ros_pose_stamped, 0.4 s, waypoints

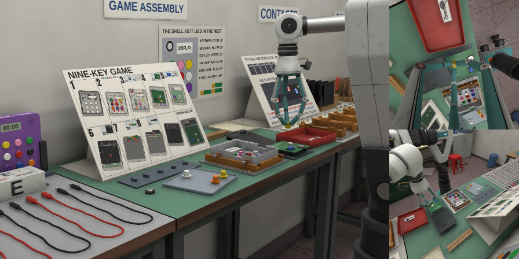R 434 -323 869, -7 1 -100, -65 76 5, 8, tips 0 -11 199, 9 5 199, -9 5 199. Camera -253 887 1151, 65 -73 -22, -75 -67 1
pose: {position: {x: 0.4345, y: -0.3229, z: 0.8693}, orientation: {x: 0.348, y: -0.937, z: -0.016, w: 0.031}}
gripper: {position: 0.0084}
thumb: {thumb_x: 0.0000, thumb_y: -0.0108, thumb_z: 0.1986}
index: {index_x: 0.0093, index_y: 0.0051, index_z: 0.1989}
middle: {middle_x: -0.0090, middle_y: 0.0049, middle_z: 0.1991}

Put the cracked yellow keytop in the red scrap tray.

pose: {position: {x: 0.4213, y: -0.4026, z: 0.8303}, orientation: {x: 0.348, y: -0.937, z: -0.013, w: 0.033}}
gripper: {position: 0.0000}
thumb: {thumb_x: 0.0000, thumb_y: -0.0055, thumb_z: 0.1968}
index: {index_x: 0.0013, index_y: 0.0007, index_z: 0.1958}
middle: {middle_x: -0.0008, middle_y: -0.0002, middle_z: 0.1961}
